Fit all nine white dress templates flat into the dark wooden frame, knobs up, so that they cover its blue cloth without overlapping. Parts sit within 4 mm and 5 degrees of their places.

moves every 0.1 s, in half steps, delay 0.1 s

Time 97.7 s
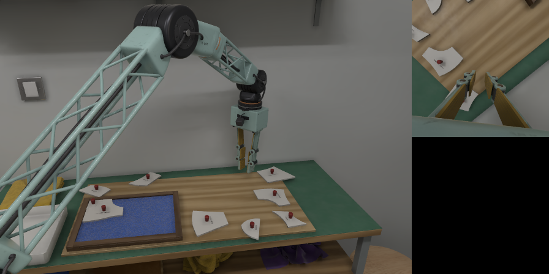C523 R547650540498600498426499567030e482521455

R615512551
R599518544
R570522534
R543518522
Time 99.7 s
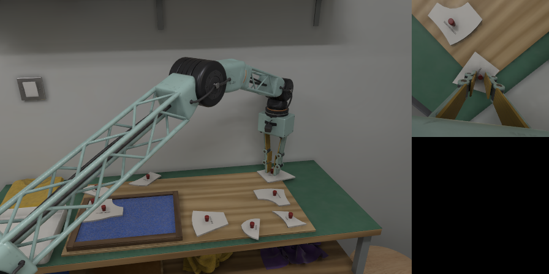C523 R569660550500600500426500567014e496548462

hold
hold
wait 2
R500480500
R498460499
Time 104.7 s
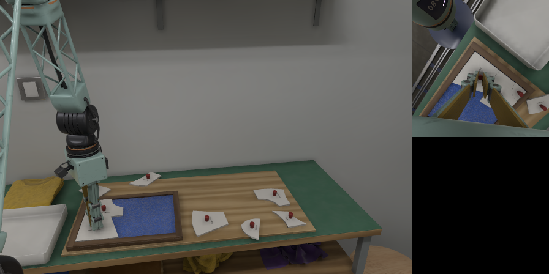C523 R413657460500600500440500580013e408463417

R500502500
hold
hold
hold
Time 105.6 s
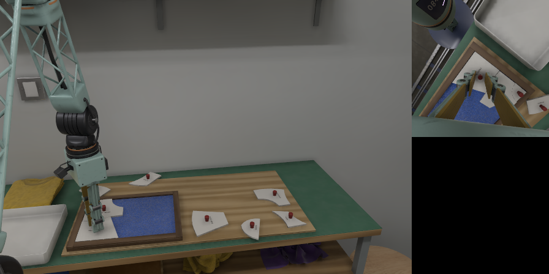C523 R413657460500600500440500580030e407463416

R509464499
R522470500
R552480500500500500500
R580492501
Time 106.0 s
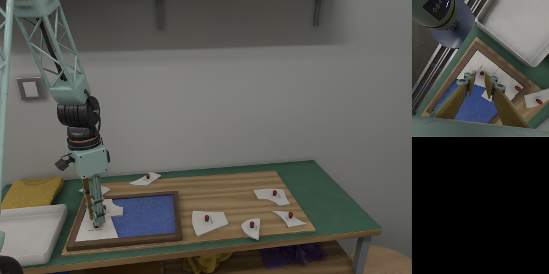C523 R418650460500600500440500580030e409460409

R608502502
R618502502
R629502502
R634500500
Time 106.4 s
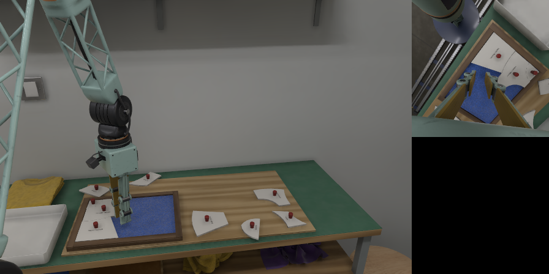C523 R442650461498600500440498580030e423461409

R636500501
R636502501
R636502501
R638500502
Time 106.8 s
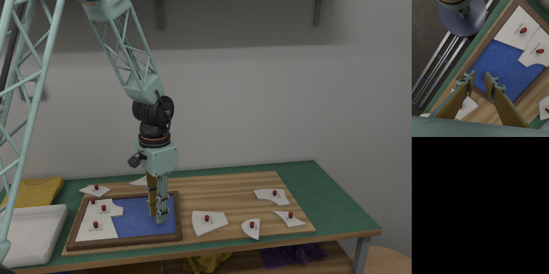C523 R470650461497600501440498580030e439465409

R638500502
R638502502
R636502501
R636502501
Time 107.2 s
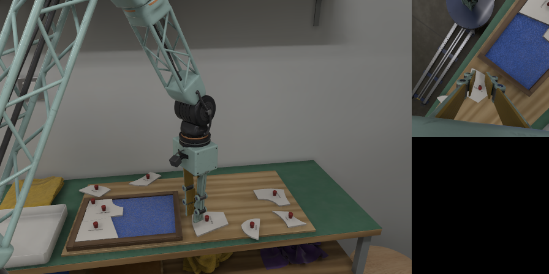C523 R498650461497600500440498580030e454470409

R638502502
R634504502
R623510502
R608516502
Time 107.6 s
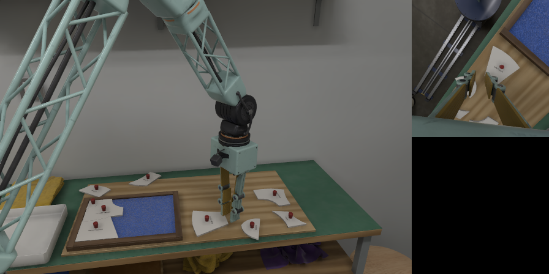C523 R525651462497600500440498580030e469477410

R577518502
R547514502
R521508502
R508504501
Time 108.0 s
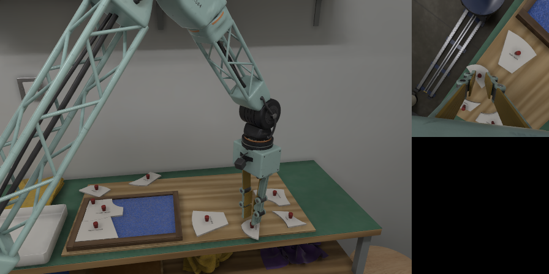C523 R537653462498600500440499580030e476482411

hold
hold
R500514500
R498528499
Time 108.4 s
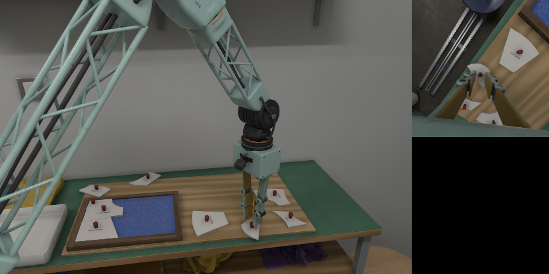C523 R537654462500600500440500580030e476482412

R500536500
R498528499
R500516500
R500506500
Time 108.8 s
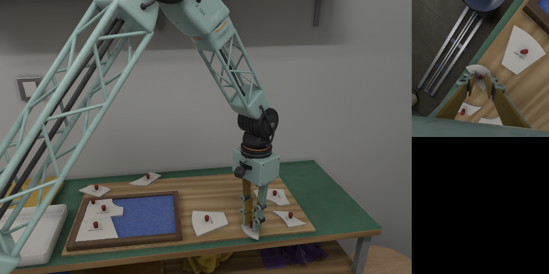C523 R537660462500600500440500580030e479485414

hold
R500500500500500500470
hold
hold
hold
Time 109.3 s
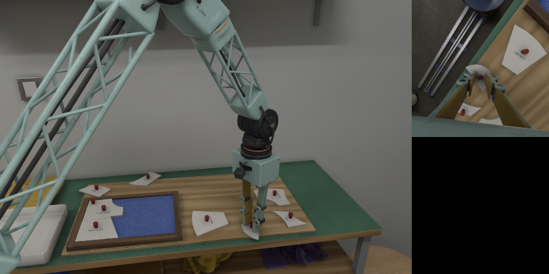C523 R537660462500600500440500580020e479485414

hold
hold
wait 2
R500484500
R497464501
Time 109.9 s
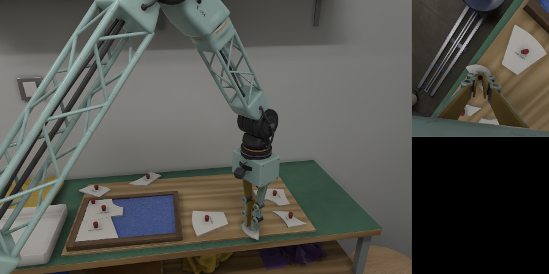C523 R537660462500600500440500580013e478484413

R490444502500496500500
R477440508500488500500
R450456516499474502500
R425480525499462502500
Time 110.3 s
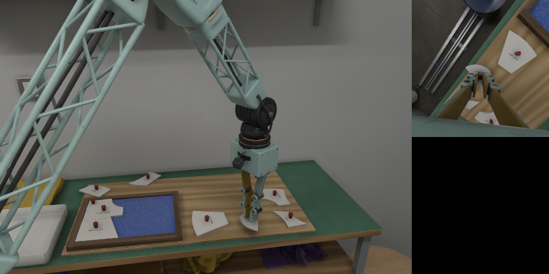C523 R534649463501600501435500576013e470478410

R402498532499452502500
R387498537499444502500
R379498540499438502500
R375500539499438502500
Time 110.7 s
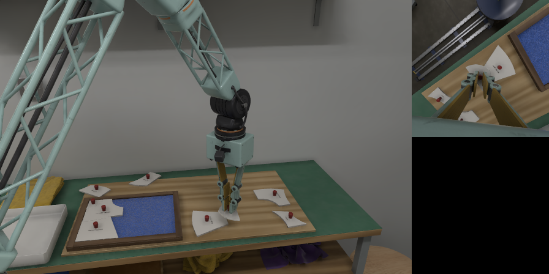C523 R513648470502600500412502548013e457473414

R375500539500438504500
R375500539500438506500
R377500539501438507500
R376500541502438505500
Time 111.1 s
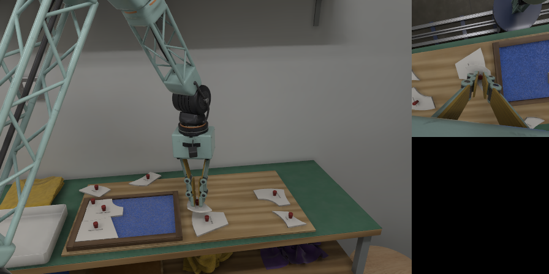C523 R487648478502600499400502505013e443470418

R375498539502436505500
R374500541500436504500
R377502539500438506500
R377502539500438506500
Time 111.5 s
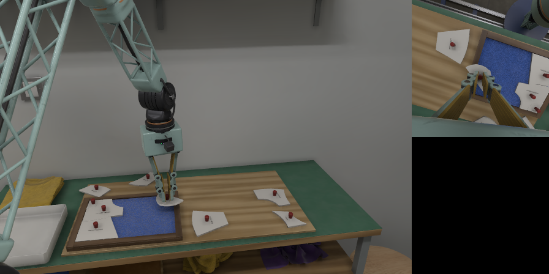C523 R461647486503600500408502460013e429468422

R380502538500440506500
R387502537502444505500
R407506530501454507500
R430510523501464507500
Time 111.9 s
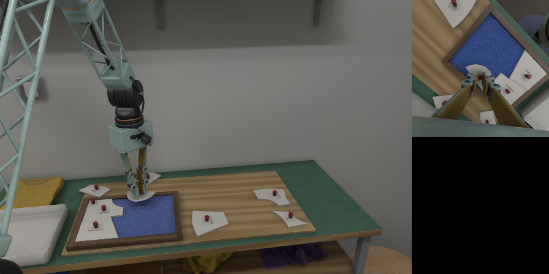C523 R437648494503600500433501426013e417469426

R459510515501478507500
R480510507500490504500
R495506502
hold
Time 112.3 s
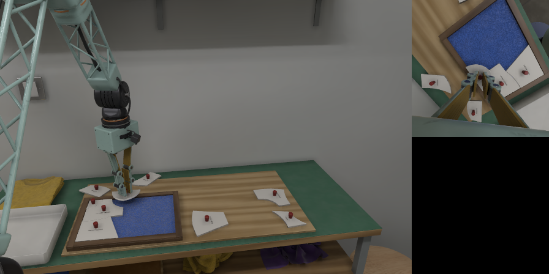C523 R429650496501600499444500417013e415470428

hold
hold
R499510502
R499522502
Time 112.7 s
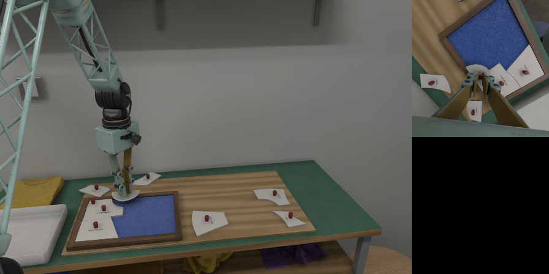C523 R429650496500600500444500417013e415470429

R499528502
R500524500
R500518500
R500514500
